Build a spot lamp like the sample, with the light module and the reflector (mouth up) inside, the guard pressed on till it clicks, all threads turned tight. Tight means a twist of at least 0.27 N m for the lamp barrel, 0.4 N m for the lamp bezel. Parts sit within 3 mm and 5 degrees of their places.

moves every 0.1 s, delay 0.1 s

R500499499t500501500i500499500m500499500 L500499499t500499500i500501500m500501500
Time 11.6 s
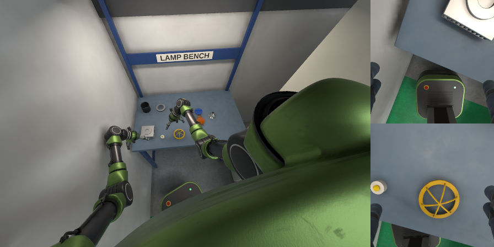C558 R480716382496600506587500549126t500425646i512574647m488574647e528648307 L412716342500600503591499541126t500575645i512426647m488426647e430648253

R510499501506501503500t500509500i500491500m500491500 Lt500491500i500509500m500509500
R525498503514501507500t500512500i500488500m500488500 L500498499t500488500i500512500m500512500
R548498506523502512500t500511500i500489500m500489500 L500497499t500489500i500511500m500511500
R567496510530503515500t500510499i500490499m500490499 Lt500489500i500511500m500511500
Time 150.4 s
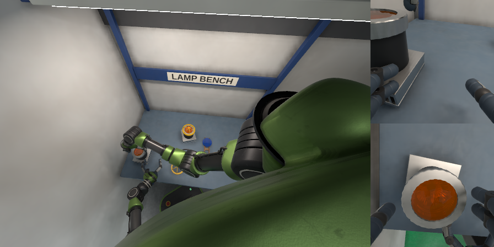C558 R419703324502600504599498512105t500440645i512562647m488563647e517652284 L441725311491532594600504509085t500552646i512449646m488450646e456653194

R558491481515498534500
R571500476514498532500
R578505475512499526500 Lm500511501
R582512474507500516500
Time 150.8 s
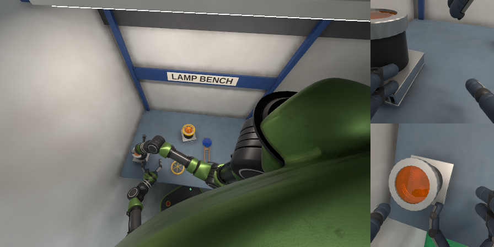C558 R437700318465591520593532517109t500437645i512563647m488563647e553656266 L441725311491532594600504509086t500552646i512449646m488449646e455653194

R582517474502500505500
R579523475496499492500
R574528476491499482500 Lm500513500
R564534479486499474500
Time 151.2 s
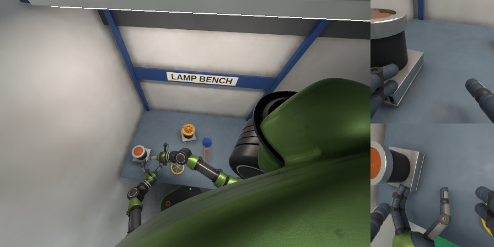C558 R464706309461589521592536517109t500437645i512563647m488563647e572649249 L441725311491532594600504509086t500552646i512449646m488448647e455653195

R554539482484500469500
R538538488485500471500 Lm500513500
R523534494489500478500 Lm500514500
R511523498494500487500
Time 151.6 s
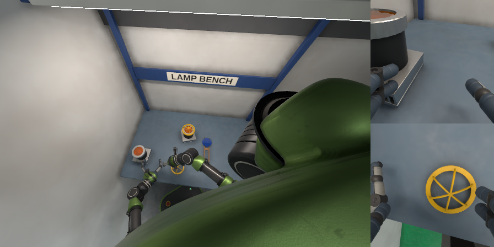C558 R483719302492600504599508514109t500437645i512563647m488563647e569650249 L441725311491532594600504509086t500552646i512449646m488448647e455653195

R504512499497500493500
hold
hold
R500500500
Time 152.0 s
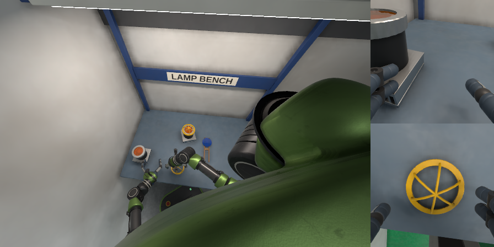C558 R485723302500600500599500514109t500437645i512563647m488563647e568651251 L441725311490532594600504509086t500552646i512449646m488449647e455653194

hold
hold
hold
R499501500
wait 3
R502506503500499501500
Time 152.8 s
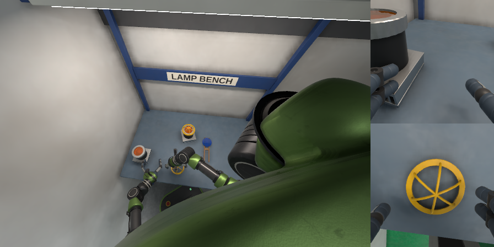C558 R484723302500600500599500514109t500437645i512563647m488563647e567651251 L441725311490532594600504509086t500552646i512449646m488449647e455653194

R503514505
R503522505
R502526503
R501523501
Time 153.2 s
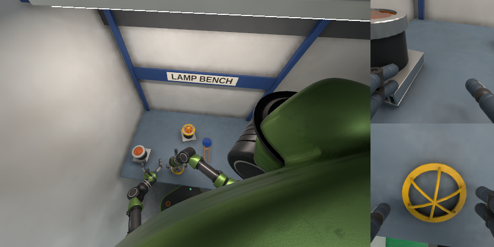C558 R485729303499600500599501515109t500437645i512563647m488563647e565651251 L441725311490532594600504509086t500552646i512449646m488449647e455653194

R500518500
R500510499
R500505500
Lm500514499
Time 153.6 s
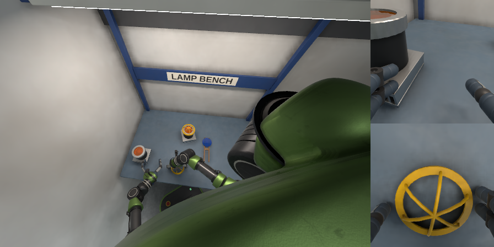C558 R485734303499600500599501515109t500437645i512563647m488563647e565652252 L441725311490532594600504509086t500552646i512449646m488449647e455653194

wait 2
Rt500506500i500496500m500495500
Lm500514500
Rt500506500i500496500m500495500
Rt500506500i500496500m500495500
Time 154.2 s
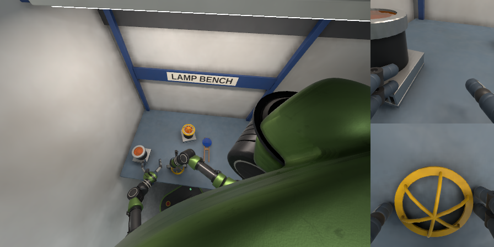C558 R485734303499600500599501515100t500442645i512559647m488559647e565652252 L441725311491532594600504509086t500552646i512449646m488449646e455653194

Rt500506500i500496500m500495500
Rt500506500i500496500m500495500
Rt500501500i500501500m500499500
Rt500506501i500497501m500496501
Rt500510501i500493501m500492501
Rt500513501i500490501m500489501
R500495500
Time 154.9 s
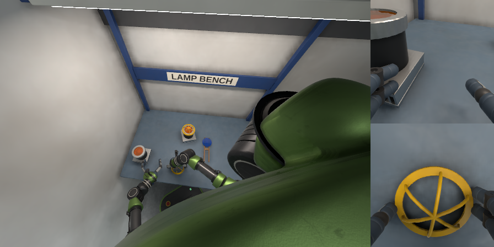C558 R485734303499600500599501515093t500447645i512556647m488556647e565652252 L441725311491532594600504509086t500552646i512449646m488449646e455653194

R500486500m500489501 Lm500514501
R499467502500498500500t500512500
R498443507499496500500
R490428516499493501500
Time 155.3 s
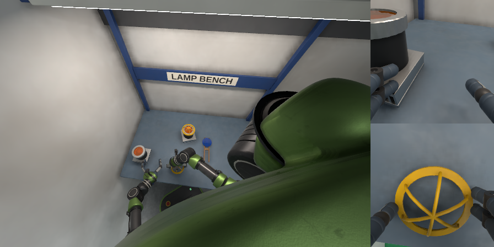C558 R485724304499600500599501517091t500447645i512556647m488556647e565651251 L441725311490532594600504509086t500552646i512449646m488449647e455653194

R477425526498491502500
R458438531498489503500t500510499i500490499m500490499 Lm500514500
R442456531499488503500t500503500i500500499m500499499
R451476521499491502500t500505500i500497499m500496499
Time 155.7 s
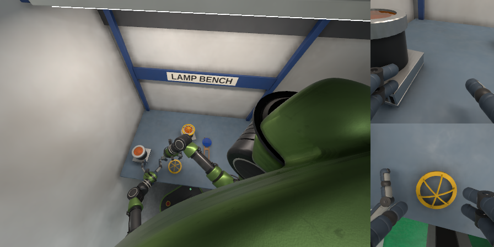C558 R473702313496600498596505528064t500462645i512544647m488542647e554655260 L441725311490532594600504509086t500552646i512449646m488449647e455653195

Rt500505501i500496500m500495500
Rt500505500i500496500m500495500
R500500500500500500500t500505500i500495500m500495500 Lm500513500
Rt500505500i500495500m500495500 L504506496
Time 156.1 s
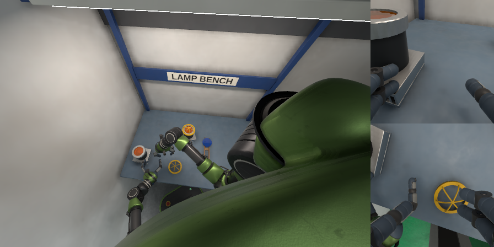C558 R466700316495600497595505532056t500467646i512542647m488539647e549656266 L441725311490532594600504509086t500552646i512449646m488449647e456653194

Rt500505500i500495500m500495500
Rt500505500i500495500m500495500
Rt500505500i500495500m500495500 L503507495
Rt500505500i500495500m500495500 Lm500513499
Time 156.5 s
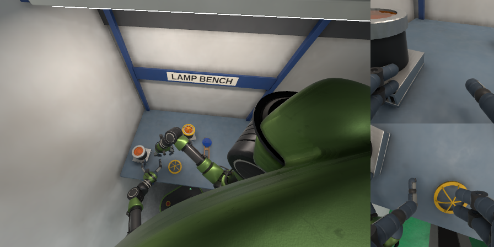C558 R466700316496600497595505532045t500473646i512536647m488533647e548656266 L441725311490533594600504509086t500552646i512449646m488449647e456653194

Rt500505500i500495500m500495500
Rt500505500i500495500m500495500
Rt500505500i500494500m500495500
Rt500505500i500494500m500495500
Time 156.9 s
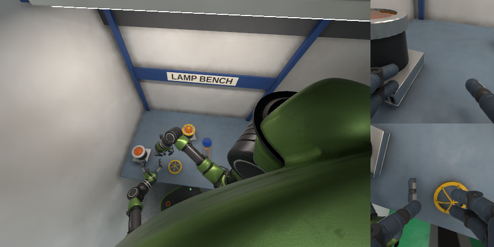C558 R466700316496600497595505532033t500479646i512530647m488527647e548656266 L441725311491532594600504509086t500552646i512449646m488449646e456653194

Rt500505500i500494500m500495500 Lm500513500
Rt500505500i500494500m500495500
Rt500505500i500494500m500495500
Rt500505500i500494500m500495500
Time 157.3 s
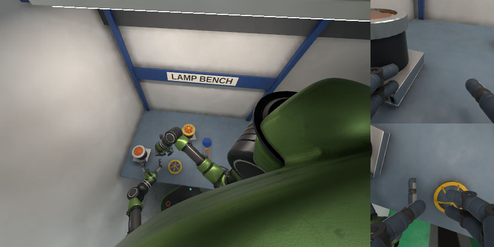C558 R466700316496600497595505532021t500485646i512523647m488522647e548656266 L441725311491532594600504509086t500552646i512449646m488449646e456653194

Rt500505500i500494500m500495500
Rt500505500i500494500m500495500
Rt500505500i500494500m500495500
Rt500505500i500494500m500495500
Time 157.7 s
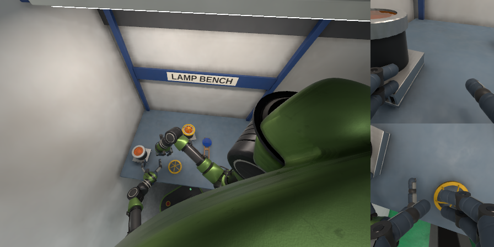C558 R466700316496600497595505532009t500490646i512517647m488516647e548656266 L441725311491532594600504509086t500552646i512449646m488449646e456653194

Rt500505500i500494500m500495500
Rt500503500i500494500m500495500
R504502497500499500500t500490500i500502500m500502500
R515510488501498499500t500480500i500512500m500512500 Lm500512501
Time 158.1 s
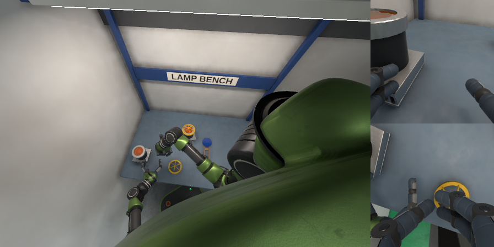C558 R466700316496600497594505532001t500493646i512511647m488512647e549656266 L441725311491532594600504509086t500552646i512449646m488449646e456653194

R527523478501496498500t500474500i500522500m500521500
R537541469502494497500t500472500i500527500m500526500
R537554469502494497500t500472500i500528500m500528500
R528554477t500472499i500529499m500529499
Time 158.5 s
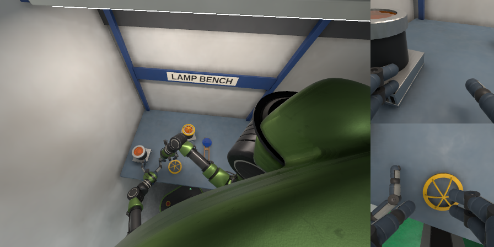C558 R477712307499600499593502538059t500461646i512538648m488537647e558654257 L441725311491532594600504509086t500552646i512449646m488449647e455653194

R515543487501497498500t500475499i500525499m500525499
R505525495
Lm500513500
R500503500m500503500
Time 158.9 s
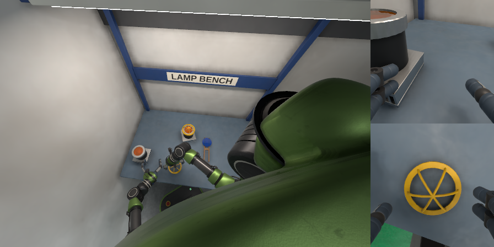C558 R481723304500600500591500540107t500437645i512561647m488561646e561653255 L441725311491532594600504509086t500552646i512449646m488449647e455653194

hold
hold
R500507500500501501500 Lm500512499
R499515501
R499523500
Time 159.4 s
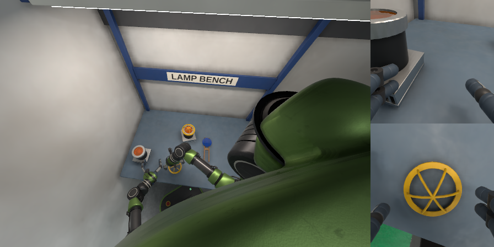C558 R481724304500600500592500540109t500436645i512562647m488562647e560653256 L441725311491532594600504509086t500552646i512449646m488449647e455653194

R499525500
R500523500
R500517500
R500510500
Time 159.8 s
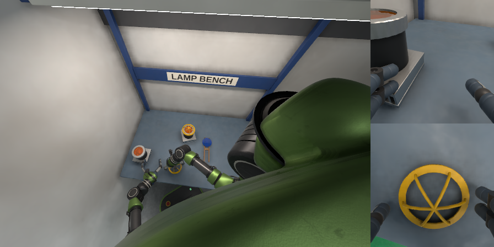C558 R480732304500600500592500540109t500436645i512562647m488562647e559654257 L441725311491532594600504509086t500552646i512449646m488449646e455653194

Lm500512500
hold
hold
R501500500t500505500i500496500m500496500
R501500499500499500500t500506500i500495500m500495500
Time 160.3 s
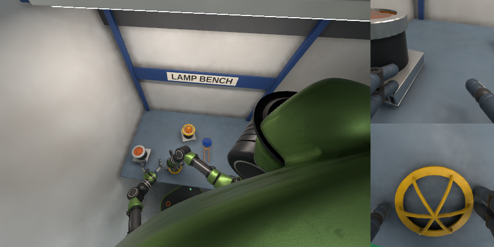C558 R480734304500600500592500540109t500436645i512562647m488562647e559654257 L441725311491532594600504509086t500552646i512449646m488449646e455653194

Ri500495500m500495500
R501500499t500506500i500495500m500495500
Rt500506500i500495500m500495500
Rt500506500i500495500m500495500
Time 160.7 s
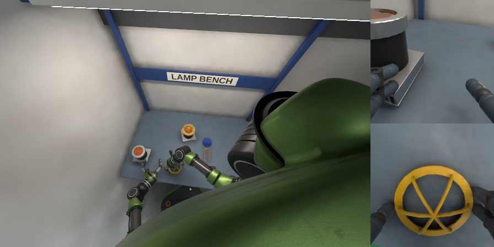C558 R481734304500600500591500540096t500443645i512556646m488556646e559654257 L441725311491532594600504509086t500552646i512449646m488449646e455653194

Rt500502500i500499500m500499500
Rt500508501i500494501m500494501
Rt500514501i500489501m500489501
R500498500t500518500i500486501m500486501
R500491500t500517500 Lm500512501
R501480501500499500500t500518500i500485501m500485501
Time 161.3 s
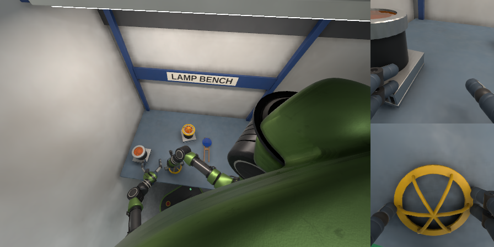C558 R481734304500600500591500540092t500446645i512555647m488555647e559654257 L441725311491532594600504509086t500552646i512449646m488449646e455653194

R506465506500492503500t500517500
R509453512500485505500
R496448521500479506500
R476449528501479505500 Lm500512500
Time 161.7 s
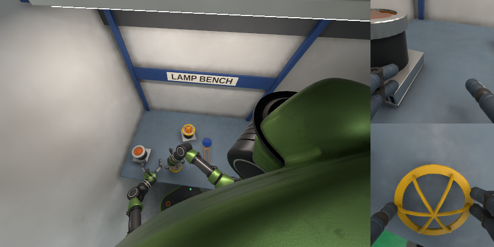C558 R482722306496600500586504550091t500446645i512555647m488555647e558654254 L441725311491532594600504509086t500552646i512449646m488449647e455653194

R452455531501483503500
R435460529500488501500 L503508496
R424467525
R418472521500497498500
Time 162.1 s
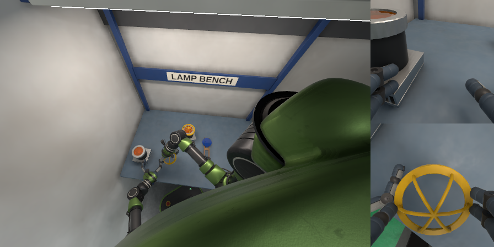C558 R466706316492600500575506566091t500446645i512555647m488555647e542657271 L441725311490532594600504509086t500552646i512449646m488449647e455653194

R415479517500501497500
R414484514500503497500 L503507495
R417492510500504497500 Lm500512499
R425499507500504497500
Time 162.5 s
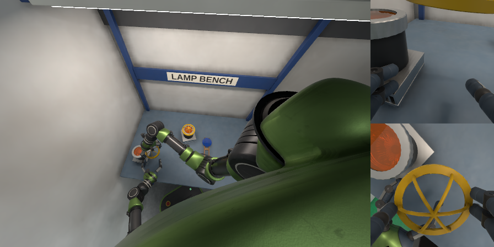C558 R437699323496600499575503566091t500446645i512555647m488555647e519653287 L441725311490532594600504509086t500552646i512449646m488449647e456653194

R445506503500503497500
R466509502
R486507500501501500500 L504506495m500511500
hold
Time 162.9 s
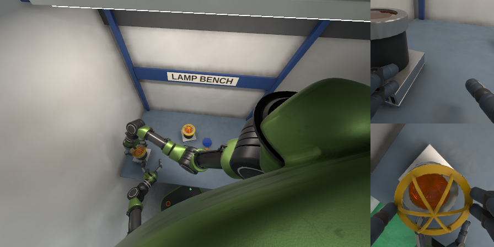C558 R419701324500600499578500563091t500446645i512555647m488555647e507647292 L441725311490532594600504509085t500552646i512449646m488450646e456653194

hold
R502500500 L504507495
hold
Lm500511501
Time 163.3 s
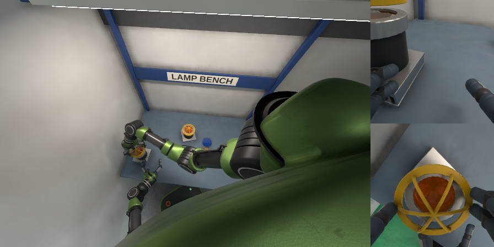C558 R418702324499600500578500563091t500446645i512555647m488555647e507648292 L441725311491532594600504509086t500552646i512449646m488449646e456653194

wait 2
R502500499
hold
Lm500510500
R501499500
